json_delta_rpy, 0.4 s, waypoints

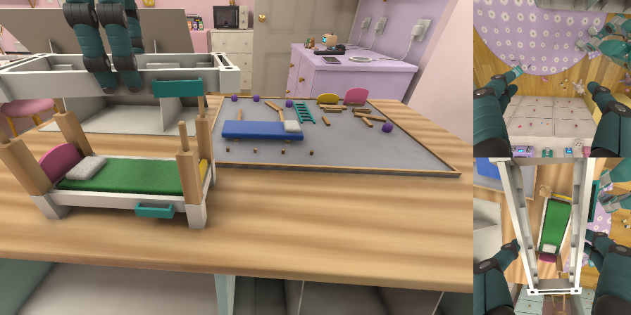R 441 -163 1010, 1 0 -100, -83 56 -1, 92, tips 0 -56 146, 12 53 147, -12 53 147. L 301 389 1098, 0 0 -100, -76 -65 0, 112, tips 0 66 145, 12 -64 147, -12 -64 147. Base. Head -46 35. Camera 170 -63 1059, 57 -59 -57, -72 -70 0

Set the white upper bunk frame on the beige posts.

{"right": {"position": {"x": 19.4, "y": 35.1, "z": -16.2}, "rotation": {"roll": 0.2, "pitch": 0.0, "yaw": -15.1}, "grip": 0.61, "thumb": {"thumb_x": 0.0, "thumb_y": 30.1, "thumb_z": -2.0}, "index": {"index_x": 0.0, "index_y": -24.9, "index_z": -1.0}, "middle": {"middle_x": 0.0, "middle_y": -23.8, "middle_z": -0.9}}, "left": {"position": {"x": -0.3, "y": 0.1, "z": -0.8}, "rotation": {"roll": -0.1, "pitch": 0.1, "yaw": 0.0}, "thumb": {"thumb_x": 0.0, "thumb_y": -0.1, "thumb_z": 0.0}, "index": {"index_x": 0.0, "index_y": -0.8, "index_z": -0.2}, "middle": {"middle_x": 0.0, "middle_y": -0.8, "middle_z": -0.2}}, "base": {"forward": 0.1, "left": 0.1, "turn_left": 0.0}}
